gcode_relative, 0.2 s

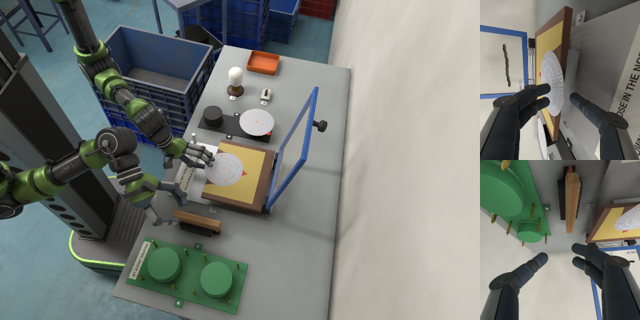R 432 -233 989, 70 -10 -71, 15 99 0, 36, tips 0 -27 146, 12 26 146, -12 26 146. L 467 -13 884, 88 -14 -45, -45 7 -89, 29, tips 0 23 145, 12 -23 146, -12 -22 146. Base. Camera 611 -550 1761, -3 54 -84, 99 10 3

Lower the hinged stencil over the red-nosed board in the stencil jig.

T1 G91 G1 X0.0 Y0.0 Z0.0 A0.0 B0.0 C0.0 S36.3
T2 G91 G1 X-19.0 Y6.8 Z11.5 A0.3 B2.8 C0.0 S37.2
T2 M100 (index) 0.0 2.7 0.1
T2 M100 (middle) 0.0 2.7 0.1
